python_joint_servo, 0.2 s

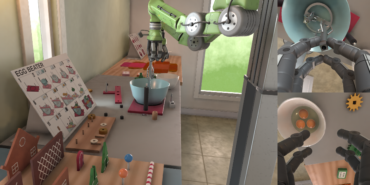R joints 37 -8 43 83 105 165 78, 392 -434 1007, 0 0 -100, 98 -18 0, 46, tips 19 -31 146, 18 31 146, -18 31 147, -18 -31 147. L joints -48 -1 74 37 126 141 -73, 393 -151 1057, -1 0 -100, 40 -92 0, 7, tips 18 11 146, 18 -12 146, -18 -5 145, -18 4 145. Torso joints 842. Base. Camera 283 1093 1269, 14 -94 -31, -99 -16 3
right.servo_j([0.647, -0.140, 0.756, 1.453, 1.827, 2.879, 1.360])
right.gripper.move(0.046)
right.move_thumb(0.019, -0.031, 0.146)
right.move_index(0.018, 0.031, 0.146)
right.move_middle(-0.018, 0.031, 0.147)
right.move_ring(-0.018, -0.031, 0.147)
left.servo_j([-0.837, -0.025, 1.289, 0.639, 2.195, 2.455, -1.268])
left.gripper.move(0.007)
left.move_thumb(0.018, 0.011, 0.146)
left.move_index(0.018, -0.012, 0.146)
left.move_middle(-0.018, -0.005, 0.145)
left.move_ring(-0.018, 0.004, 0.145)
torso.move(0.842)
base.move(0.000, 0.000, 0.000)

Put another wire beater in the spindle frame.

right.move_middle(-0.018, 0.031, 0.146)
left.servo_j([-0.836, -0.020, 1.170, 0.699, 2.271, 2.349, -1.194])
left.gripper.move(0.000)
left.move_thumb(0.018, -0.016, 0.129)
left.move_index(0.018, 0.027, 0.120)
left.move_middle(-0.018, 0.031, 0.119)
left.move_ring(-0.018, -0.031, 0.118)
